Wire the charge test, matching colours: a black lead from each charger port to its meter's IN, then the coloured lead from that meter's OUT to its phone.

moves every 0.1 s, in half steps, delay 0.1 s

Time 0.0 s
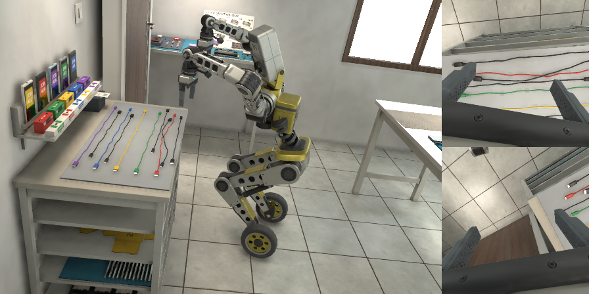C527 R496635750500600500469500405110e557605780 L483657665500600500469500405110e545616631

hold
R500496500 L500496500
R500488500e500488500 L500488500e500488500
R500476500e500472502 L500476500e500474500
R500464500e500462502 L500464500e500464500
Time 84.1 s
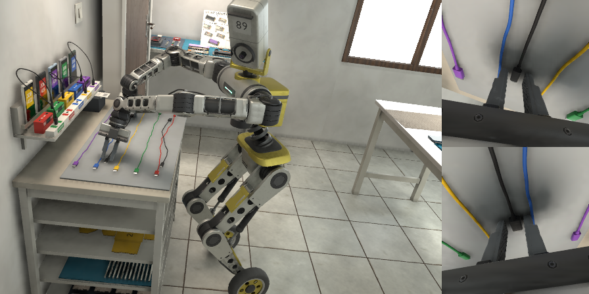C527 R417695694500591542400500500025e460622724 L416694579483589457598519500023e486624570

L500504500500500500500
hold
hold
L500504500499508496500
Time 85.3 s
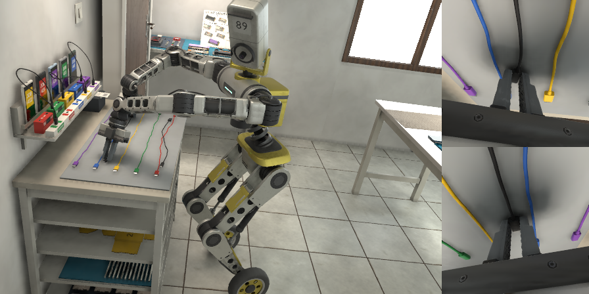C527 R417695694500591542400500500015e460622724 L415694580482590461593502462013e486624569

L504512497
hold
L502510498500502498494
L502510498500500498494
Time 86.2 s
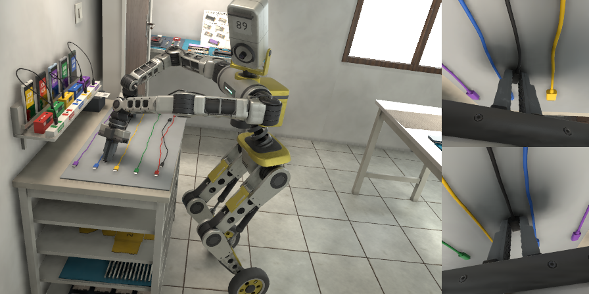C527 R417694694500591542400500500015e460622724 L415695580482591462591501459011e486624569

R497466484495506507500 L502474510509490505500
R496456474490512510500 L500462510514486508500
R491454461484516515500 L497462505520482513500
R489460449483518517500 L493464497523476514500
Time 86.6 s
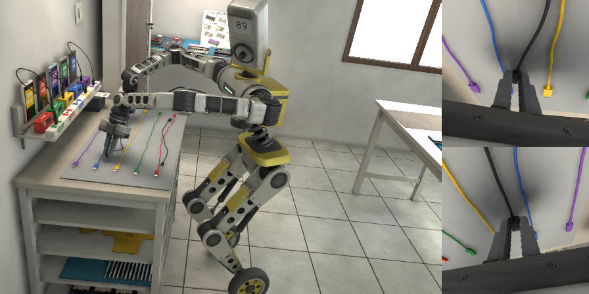C527 R415685688496593535401492509015e461619725 L415688581480593469595511469011e487619563

R486464442481518519500 L492466489525474516500
R483466438479520520500 L491468483525476516500
R483466438479520520500 L492468479525476516500
R483466438481518519500 L490468479525476516500
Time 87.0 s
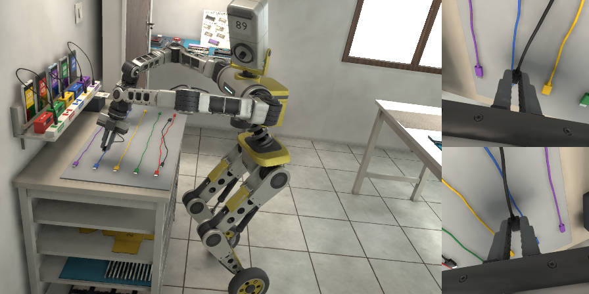C527 R412678675486596522405480526015e460617723 L414681578473595483596526491011e490614553

R483468438481518519500 L490468479525476514500
R483468436479520520500e488484480 L490468477525476514500
R483466438479520520500 L490468477523476516500
R483464438481518519500 L490468479523476516500
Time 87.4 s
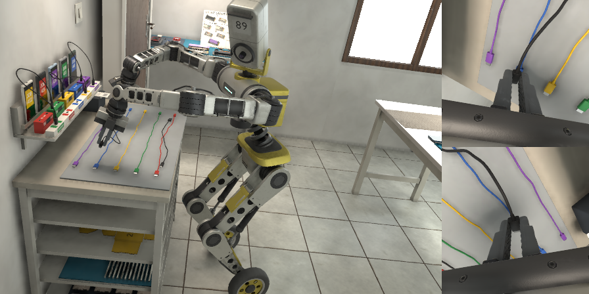C527 R409671663475596512413473541015e458615720 L412674574465594493593535512011e493612545

R483464438481518519500 L488468480525476516500
R481464438481520519500 L488466478525476516500
R481464438479520522500 L490466475525476516500e525488465
R482466440479520522500 L490466475525476516500
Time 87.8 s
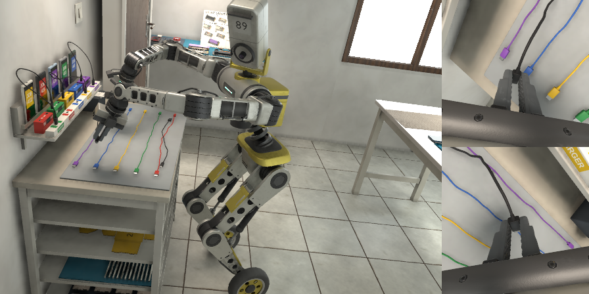C527 R405663649462592503425467557015e455613714 L409667569454589503583542536011e498611537

R484464440479518520500 L490466477525476516500
R484464440481520519500 L490466477523476516500
R482464440481520519500 L490466475523476514500
R482462440481518519500 L488466476525476514500
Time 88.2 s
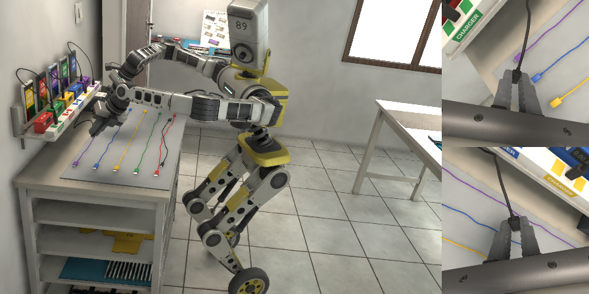C527 R401655636448585496440467573015e452611708 L407659564442581509569543559011e504609530

R484462440479518520500 L488464478525476516500
R484462440479520520500 L490464477525476516500
R482464442481520519500e489486449 L489464473525476516500
R482464442481520519500e491484449 L489466473523476516500
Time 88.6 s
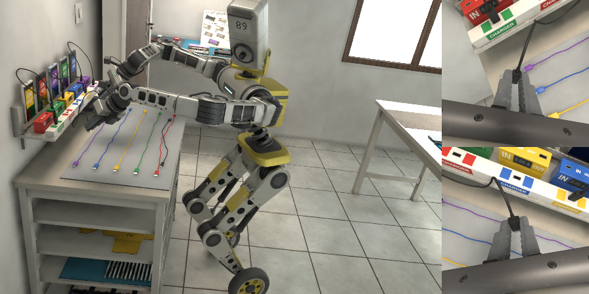C527 R397647622435576492457471585015e449609698 L405651558431572512551536578011e508609525

R484462442479520522500 L490466475523476516500
R482462442479518522500 L492464475525476516500
R476468445481518519500 L491464473525476516500
R469474449481520519500 L489466473525476516500
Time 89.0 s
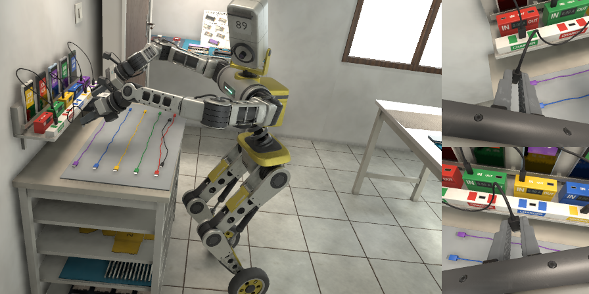C527 R393638609423563492474480594015e448607686 L403643553421560510531526591011e512609521

R458484454481520519500 L489466473525474516500
R450494458481518519500 L491466473523474516500
R447500462481518519500 L491466473523476514500
R450500466483516519500 L492468475522480512500
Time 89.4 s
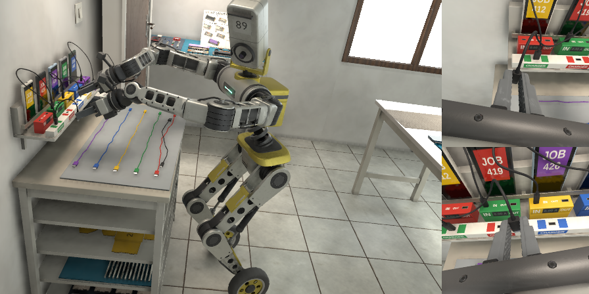C527 R382635599413549497493493600015e447610670 L400635546412548503508509599011e516610518

R461502474486512515500 L493476481516484511500
R477502486491508510500 L496486489510488509500
R489500494 L499494496505494503500
R496498499498500502500
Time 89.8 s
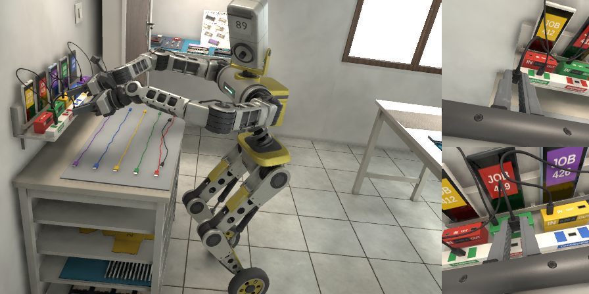C527 R376636595409542500500500600015e448612664 L399631543409542499499500600011e516611517

R500500500
hold
R500502500
R499512494500502500500
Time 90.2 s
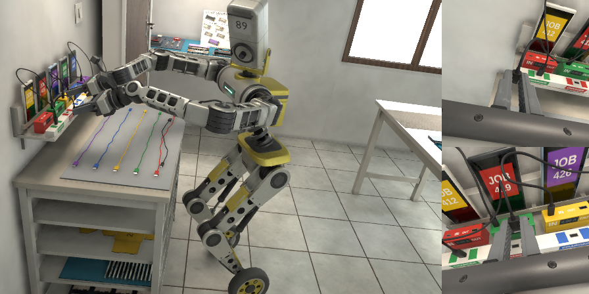C527 R376636595409542500500500600015e448612663 L399631543409542499499500600011e516611517

R500526488
R501538482500502500500
R499544482500502500500
R500538488
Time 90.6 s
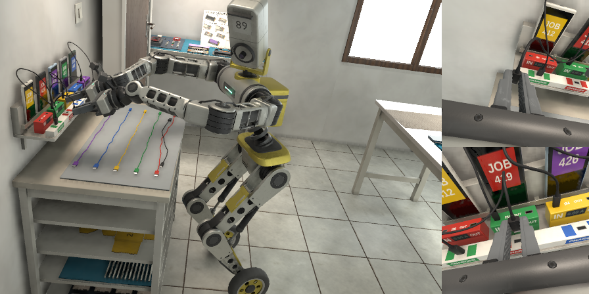C527 R376643591409542501502500600015e449616659 L399631543409542499499500600011e516611517

R501530496
R500520500 L500498500
R500518500
R500518500
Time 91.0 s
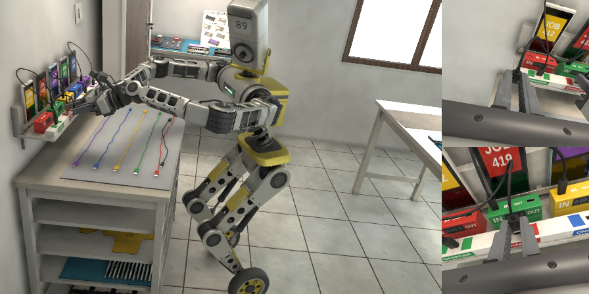C527 R376648591409542501502500600015e449619658 L399631543409542499499500600011e516611517

R502520500500500498500
R502526500501500496500
R504534499501500494500
R504538501501500492500
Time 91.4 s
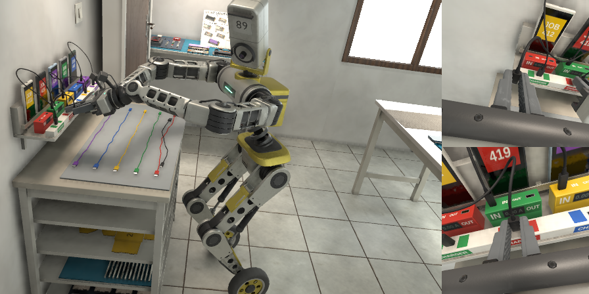C527 R376651591409541502502500600015e449621658 L399631543409542499499500600011e516611517

R506542501
hold
R506540499
R504528499
